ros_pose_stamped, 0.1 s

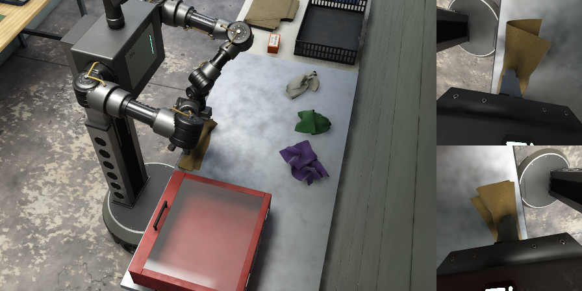R 328 -94 38, 0 7 -100, -100 -4 -1, 0. L 323 52 38, 0 -7 -100, 100 4 0, 0. Base. Camera 928 -1167 1545, -25 59 -77, 93 36 -3
right_pose: {position: {x: 0.3284, y: -0.0937, z: 0.0384}, orientation: {x: -0.722, y: 0.691, z: 0.022, w: 0.026}}
right_gripper: {position: 0.0000}
left_pose: {position: {x: 0.3228, y: 0.0516, z: 0.0376}, orientation: {x: 0.691, y: 0.722, z: -0.026, w: 0.026}}
left_gripper: {position: 0.0000}
base: {forward: 0.0000, left: 0.0000, turn_left: 0.000}

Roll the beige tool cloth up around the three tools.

right_pose: {position: {x: 0.3375, y: -0.0938, z: 0.0363}, orientation: {x: -0.722, y: 0.691, z: 0.023, w: 0.026}}
left_pose: {position: {x: 0.3319, y: 0.0515, z: 0.0355}, orientation: {x: 0.691, y: 0.722, z: -0.026, w: 0.026}}
